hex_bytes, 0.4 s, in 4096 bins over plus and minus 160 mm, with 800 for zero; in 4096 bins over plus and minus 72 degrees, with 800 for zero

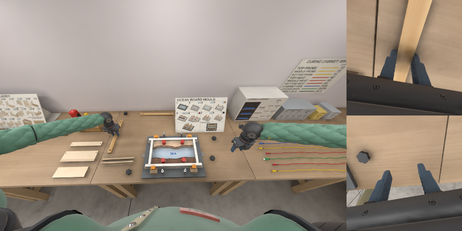R 411 691 359, 0 100 0, 99 0 16, 50. L -484 816 558, 0 100 0, 100 0 3, 27. Base. Head 0 46. Camera 832, 0 72 69, 100 0 0

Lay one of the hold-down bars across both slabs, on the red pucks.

7FF7FB7FD8008008008C46C2AC45ED800800800FF6800800800800800
